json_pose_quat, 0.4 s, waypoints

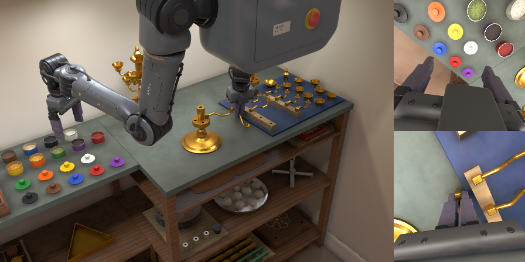R 370 -226 32, 15 -5 -99, -27 -96 1, 11. L 459 400 169, 0 0 -100, 57 -82 0, 94. Base. Camera -722 682 898, 70 -45 -56, -56 -82 -3
{"right": {"position": [0.370, -0.226, 0.032], "rotation": [0.013, 0.988, -0.136, 0.077], "gripper": 0.011}, "left": {"position": [0.459, 0.400, 0.169], "rotation": [0.002, 0.954, 0.299, 0.000], "gripper": 0.094}, "base": [0.000, 0.000, 0.000]}

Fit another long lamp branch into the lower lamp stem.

{"right": {"position": [0.401, -0.174, 0.080], "rotation": [0.003, 0.967, -0.246, 0.068], "gripper": 0.000}, "left": {"position": [0.460, 0.400, 0.170]}}
